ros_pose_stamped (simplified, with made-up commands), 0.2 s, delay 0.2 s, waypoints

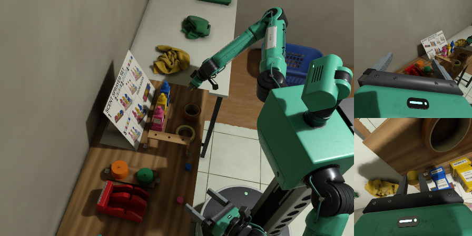R 262 -613 104, 30 -27 -91, 68 73 0, 28. L 496 152 444, 52 -85 -13, -81 -44 -38, 110. Camera 766 529 1426, -23 -57 -79, -96 25 9
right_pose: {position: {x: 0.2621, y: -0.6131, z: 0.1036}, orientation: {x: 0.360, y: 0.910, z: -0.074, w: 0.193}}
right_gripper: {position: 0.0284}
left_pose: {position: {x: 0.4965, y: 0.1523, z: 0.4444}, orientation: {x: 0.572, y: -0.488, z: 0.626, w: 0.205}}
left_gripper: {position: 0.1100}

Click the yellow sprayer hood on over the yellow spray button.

right_pose: {position: {x: 0.3222, y: -0.5711, z: 0.1610}, orientation: {x: 0.368, y: 0.907, z: -0.076, w: 0.190}}
right_gripper: {position: 0.0000}
left_pose: {position: {x: 0.4968, y: 0.1519, z: 0.4442}, orientation: {x: 0.574, y: -0.490, z: 0.624, w: 0.204}}
